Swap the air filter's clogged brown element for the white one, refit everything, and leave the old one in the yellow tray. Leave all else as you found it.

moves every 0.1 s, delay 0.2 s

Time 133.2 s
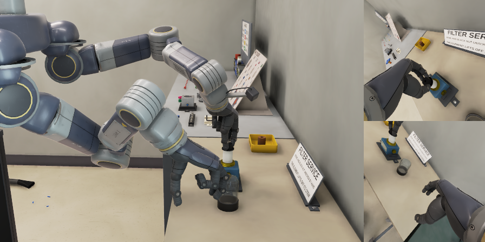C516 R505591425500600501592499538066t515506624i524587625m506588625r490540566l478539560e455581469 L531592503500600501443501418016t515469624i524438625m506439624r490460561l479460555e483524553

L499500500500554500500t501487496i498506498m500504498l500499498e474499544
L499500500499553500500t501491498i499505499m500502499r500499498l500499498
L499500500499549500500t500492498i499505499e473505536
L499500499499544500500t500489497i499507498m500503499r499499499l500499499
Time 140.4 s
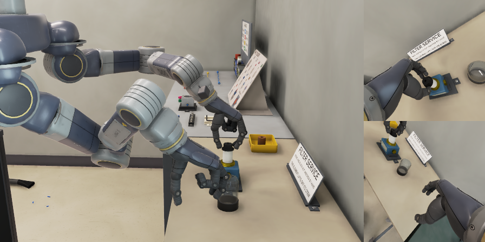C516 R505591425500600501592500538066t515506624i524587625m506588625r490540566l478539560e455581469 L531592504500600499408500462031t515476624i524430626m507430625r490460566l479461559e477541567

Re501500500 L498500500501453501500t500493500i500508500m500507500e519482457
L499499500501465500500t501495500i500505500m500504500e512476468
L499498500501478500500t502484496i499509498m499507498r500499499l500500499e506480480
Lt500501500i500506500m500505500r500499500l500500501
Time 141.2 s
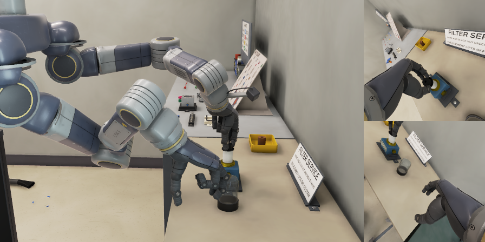C516 R505591425500600501592499538066t515506624i524587625m506588625r490540566l478539560e455581469 L531592504500600500458501409019t515471624i524438626m506436626r490459565l479461559e486533548

L498500500500499500500t504468485i498517493r500500497l501499497
Lt503467485r500500497
L499500500499501500500i497519492r500500497l500500498
L500500500499508500500t504467484r500500497l500500498e498489504
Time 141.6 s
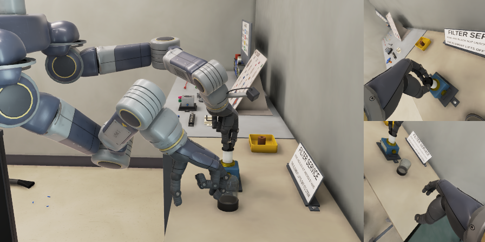C516 R505591425500600501592499538066t515506624i524587625m506588625r490540566l478539560e455581469 L531592503500600501459501409015t515468623i525437625m505440624r490460561l479460555e486533548

L500499501499516500500t505466484m500512494l500500498e495483511
L500499501500530500500t506462481i495519492m500514493r500499498l500499498
L500500501500545501500t506461479i494520491m500515492
L500500501500552500500r499499499l500499499
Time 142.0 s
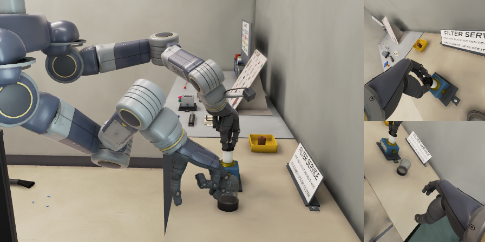C516 R505591425500600501592499538066t515506624i524587625m506588625r490540566l478539560e455581469 L531592503500600500444500417014t514468623i526439625m505439624r491460558l479460553e484528553

L499500501499553500500i496521491r499499499l500499499e473500547
L499500501499553500500
L499500501500552500500i499524490r500499499e471505538
L500500500500547500500
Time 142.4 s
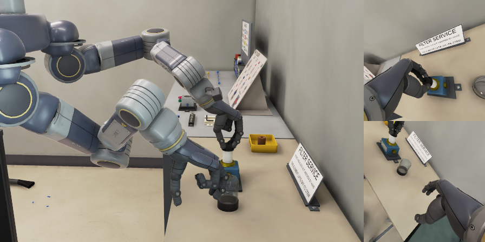C516 R505591425500600501592499538066t515506624i524587625m506588625r490540566l478539560e455581469 L530592503500600500401500488014t517467623i522437625m503440624r490458557l478459551e473528572

L500500499500540500500t503463480i495521491r500499499
L500499499499536500500t504465482i490515493
L500499499499535500500t504467484i490514494m502513494e491515510
L500499499500534500500t503468485
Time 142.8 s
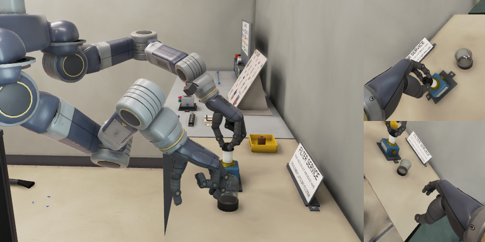C516 R505591426500600501592499539066t515506624i524587625m506588625r490540566l478539560e455581469 L530592504500600501410499543011t515466623i529442624m504439624r490457556l478458551e465532582

L500499498500532500500t502467483i495520491m502514493
L499500498500528500500i496521491
L498500498500523500500t499467483m501513493
L498499497500515500500
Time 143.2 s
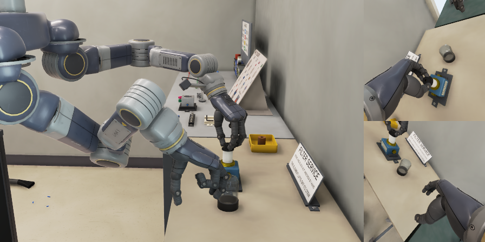C516 R505591426500600500592500539066t515506624i524587625m506588625r490540566l478539560e455580469 L531592504500600500440500580013t519467623i526438625m505439624r490457556l478458551e464540583

L497499497500507501500
hold
Lt497466483i495522491
L498499499500500500500
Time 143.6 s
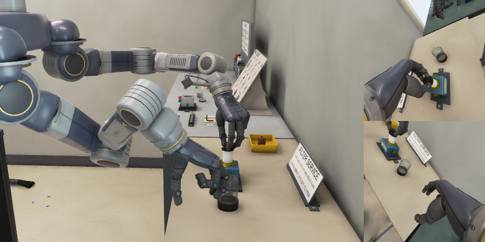C516 R505591426500600500592500539066t515506624i524587625m506588625r490540566l478539560e455580469 L531592504500600499455501589013t520467623i525437625m505440624r490457556l478458551e465543582

hold
hold
L498499498
hold
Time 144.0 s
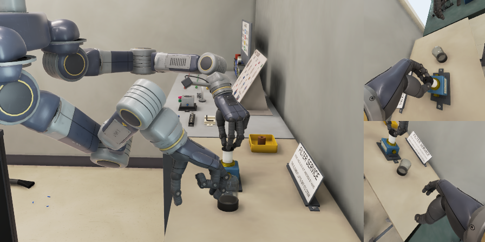C516 R505591426500600500592500538066t515506624i524587625m506588625r490540566l478539560e455580469 L531592504501600499454501589013t519467623i526438625m506439624r490457556l478458551e465544582

L499499499500500500500t496466482i494522490
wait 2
Lt495466483
Lt496479491i497515495m500508496
Lt499496499i500503499m500501499
Lt500501500i500499500m500499500
Lt500502500i500497500m501497500
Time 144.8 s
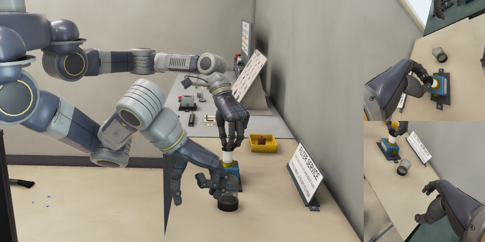C516 R505591426500600501592499538066t515506624i524587625m506588625r490540566l478539560e455580469 L531592504501600498454502589014t519467623i524436625m505440624r490457556l478458551e465544582

Lt500503500i500497500m500496500
Lt499507500i500494500m500493501r500501501l500501501
Lt497509500i499494500m500492501r500501502l501502503
Lt496506501i499498500m501495501r500502506l501502505
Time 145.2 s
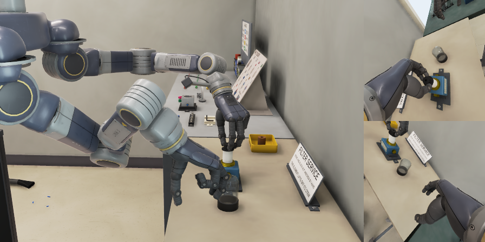C516 R505591425500600501592500538066t515506624i524587625m506588625r490540566l478539560e455580469 L531592504501600499454502589024t519472624i525432625m505434624r490458556l478459551e465544582

Lt497502501r500501504
Li500501500
L498497499t499503500i500497500m500496500r500500502l500500502
L497489498501501501500i500496500
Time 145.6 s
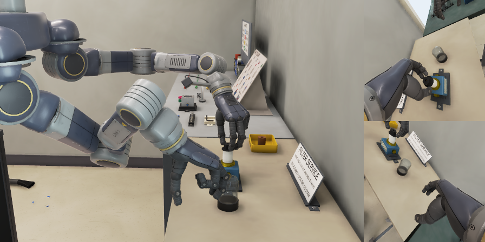C516 R505591425500600501592500538066t515506624i524587625m506588625r490540566l478539560e455580469 L531592504501600499454501589034t516478624i524429625m506429625r490459561l479461556e465544582

L497481499r500500502l500500502
L497476505501499500500r500500502l500500502
L495477515501495500500r500500502e491486509
L492486531500491500500r500500502e479489518
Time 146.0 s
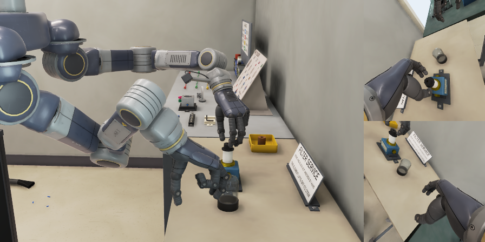C516 R505591425500600501592500538066t515506624i524587625m506588625r490540566l478539560e455580469 L530585505500600500455500589040t515481624i524426625m506426625r490459564l478461558e465540582

R500499503500499500500t500499500i500501500m500501500 L489494543500488500500e468495524
R503499509500497500500 L488497549500486500500e464499524
R508499518500495500500 L488497550500486500500e464500521
R514498529500492500500 L488497549500486500500e464499518
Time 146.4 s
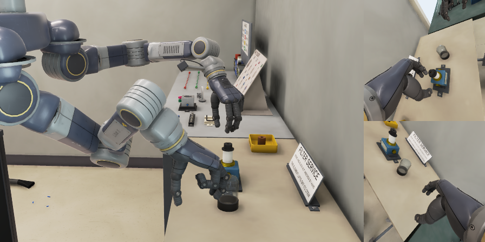C516 R506591427500600501592500540068t515505624i524588625m506588625r490540566l478539560e454580469 L527581522500600500440500580040t515481624i524425625m506426625r490459565l478461559e452537592

R519497537500489500500 L488497549500486500500e464499515
R521497542500487500500 L488497549500486500500e465499513
R522497546500486500500 L488497549500486500500e466500510
R523497547500486499500 L488497549501486500500e468499508
